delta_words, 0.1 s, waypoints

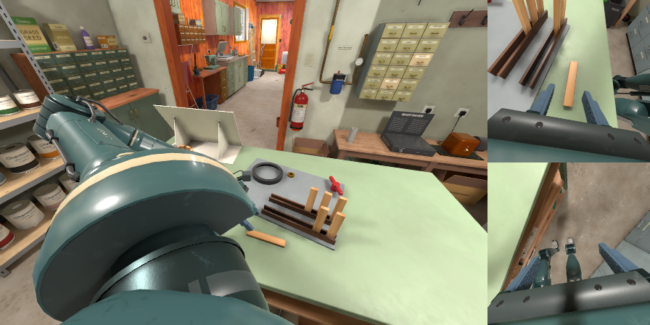R 390 311 -80, 0 100 0, 46 0 -89, 110. L 28 470 353, 63 74 -25, -36 0 -93, 53. Base. Head 63 35. Camera 1390, 0 58 81, 100 0 0

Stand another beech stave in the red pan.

R right 1 down 1 L left 7 down 11 near 6 tipnear 1 ccw 1 tipright 3 B500500500 E497500
